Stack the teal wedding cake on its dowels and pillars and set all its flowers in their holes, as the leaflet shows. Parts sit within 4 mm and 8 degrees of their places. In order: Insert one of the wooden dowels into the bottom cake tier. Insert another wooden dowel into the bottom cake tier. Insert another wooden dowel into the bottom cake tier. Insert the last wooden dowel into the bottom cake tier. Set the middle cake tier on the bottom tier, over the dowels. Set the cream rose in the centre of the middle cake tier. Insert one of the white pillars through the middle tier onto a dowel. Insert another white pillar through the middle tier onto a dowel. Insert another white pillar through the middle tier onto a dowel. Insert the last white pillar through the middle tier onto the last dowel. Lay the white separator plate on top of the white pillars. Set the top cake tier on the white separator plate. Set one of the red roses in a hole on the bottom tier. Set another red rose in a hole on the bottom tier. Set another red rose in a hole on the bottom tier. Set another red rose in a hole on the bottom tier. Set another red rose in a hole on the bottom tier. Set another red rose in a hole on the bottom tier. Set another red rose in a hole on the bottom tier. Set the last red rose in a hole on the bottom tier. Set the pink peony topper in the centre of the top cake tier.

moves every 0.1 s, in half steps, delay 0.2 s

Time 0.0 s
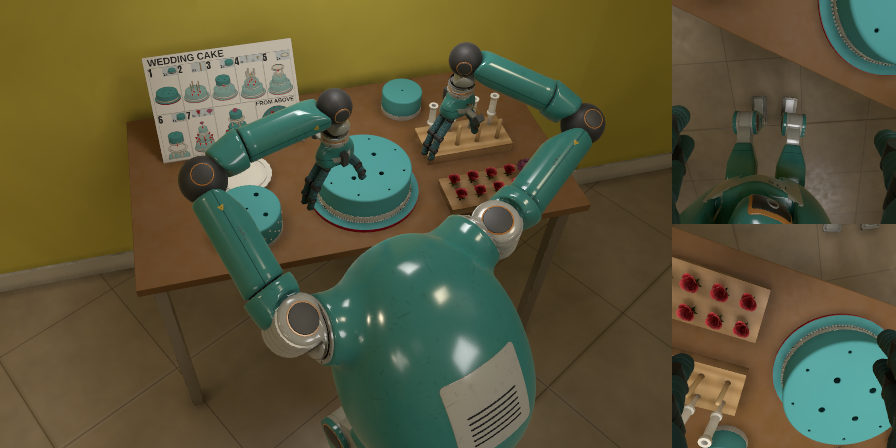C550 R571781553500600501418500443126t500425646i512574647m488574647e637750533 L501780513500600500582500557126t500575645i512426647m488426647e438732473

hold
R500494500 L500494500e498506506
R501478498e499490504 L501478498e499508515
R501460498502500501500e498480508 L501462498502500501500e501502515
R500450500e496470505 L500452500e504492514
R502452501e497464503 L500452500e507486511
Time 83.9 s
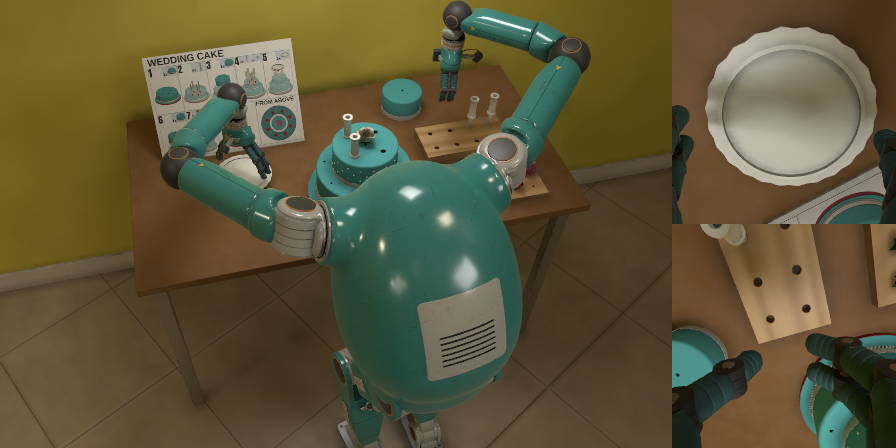C550 R578797622500600499497499400031t500476646i512523647m488524646e636737576 L436833587500600500410500544126t500575646i512425647m488425647e415766515

R586532547500528500500e516508488
R560522534501520498500e508506494
R536514520501512498500e503500497
R517506507e503500497
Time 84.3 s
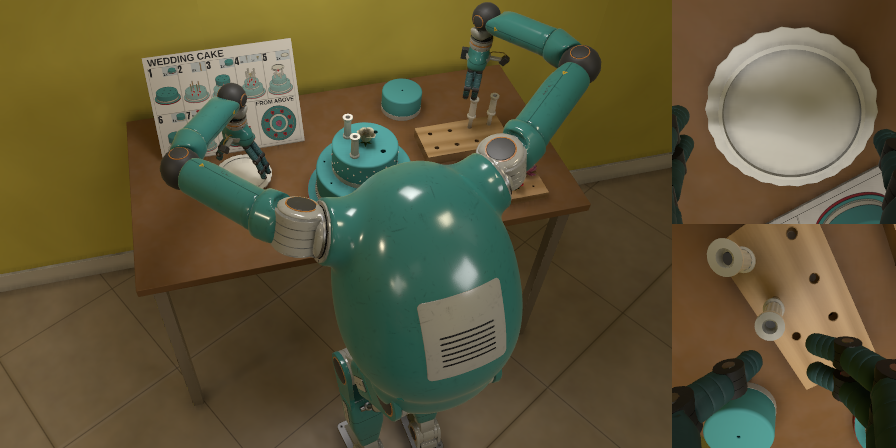C550 R598805632500600499475499403031t500476646i512523647m488524646e642740572 L436833587500600500410500544126t500575646i512425647m488425647e415766515

hold
hold
hold
hold
R497514501
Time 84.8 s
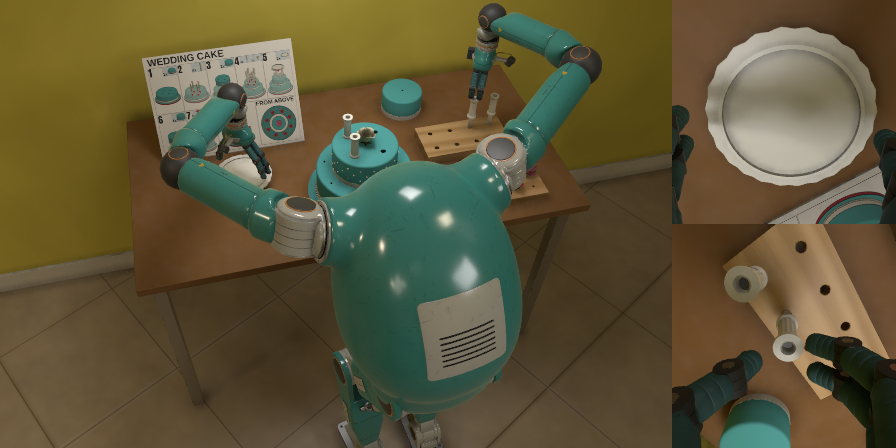C550 R601806634500600500472500404031t500476646i512523647m488524646e642740572 L436833587500600500410500544126t500575646i512425647m488425647e415766515

R497528501t500505500i500496500m500496500
R500534500t500506500i500495500
R500530500t500506500m500496500
R500518500t500506500i500495500m500496500
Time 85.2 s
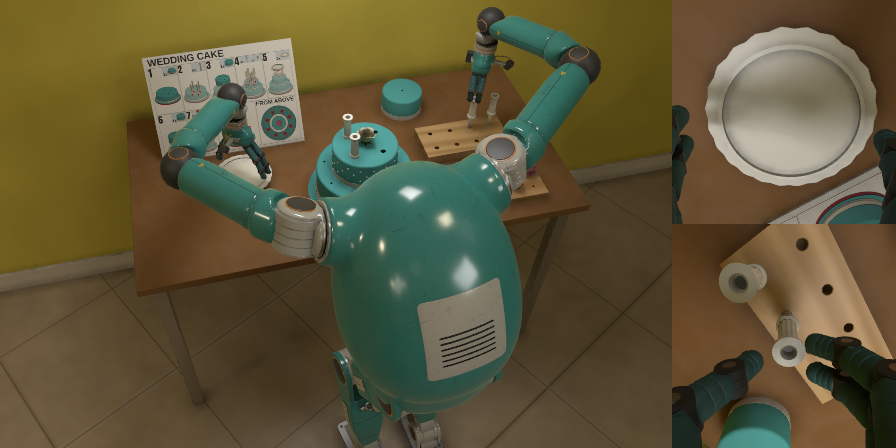C550 R600810634500600500472500404028t500478646i512522647m488523646e642741572 L436833587500600500410500544126t500575646i512425647m488425647e415766515

Rt500506500i500495500m500496500
Rt500506500i500495500m500496500
Rt500503499i500499500m500499500
Rt500505497i500496498m500496498
Rt500508496i500494497m500494498
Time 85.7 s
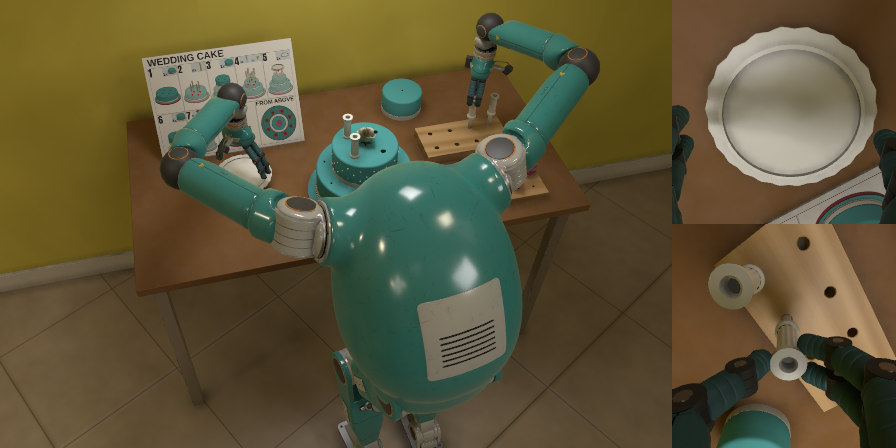C550 R600813634500600500472500404018t500484647i512517647m488519647e642742573 L436833587500600500410500544126t500575646i512425647m488425647e415766515

R500498500t500509496i500493497m500493497
R500486500i500493498m500493498
R498470499
R499462497
R494460494500498500500
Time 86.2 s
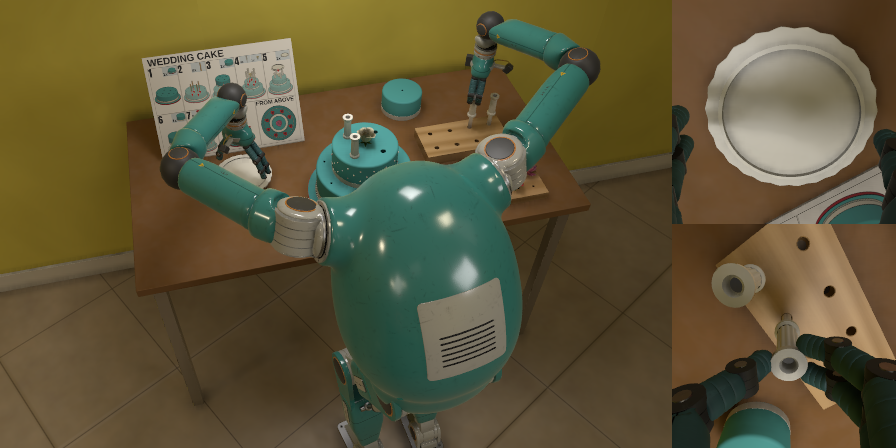C550 R600811634500600500472500404016t500484645i512517646m488519646e642742573 L436833587500600500410500544126t500575646i512425647m488425647e415766515

R480458479499490496500
R463456459498482493500
R446448440499474491500
R434442426497468491500
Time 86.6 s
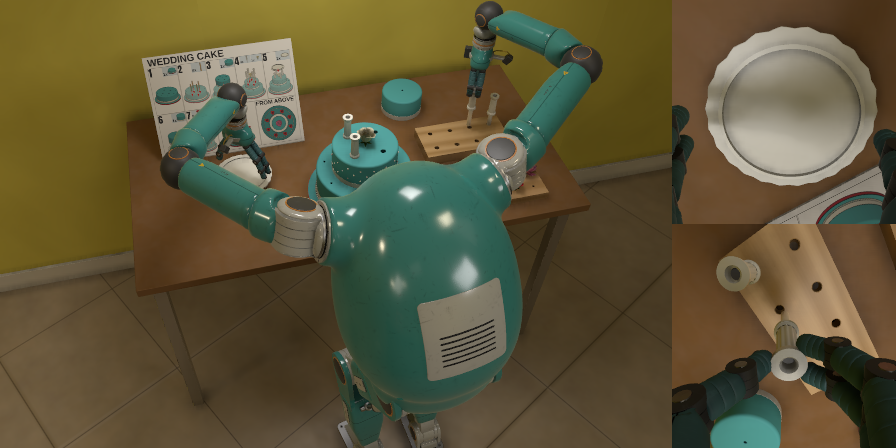C550 R597802631502600500477500403016t500484645i512517647m488519646e643740572 L436833587500600500410500544126t500575646i512425647m488425647e415766515

R427440420497464491500e484474503
R423440418498464493500e479472506
R423440418499464497500e476474509
R423442420497464501500e474474510
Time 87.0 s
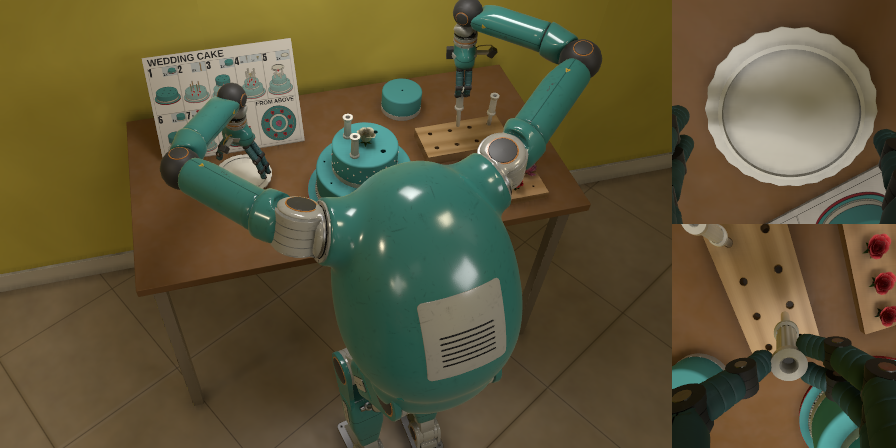C550 R584790615509600501501501400016t500484645i512517647m488519646e641735571 L436833587500600500410500544126t500575646i512425647m488425647e415766515

R420444424498464506500
R417446425497464510500
R417446425494464511500
R415448426495464509500
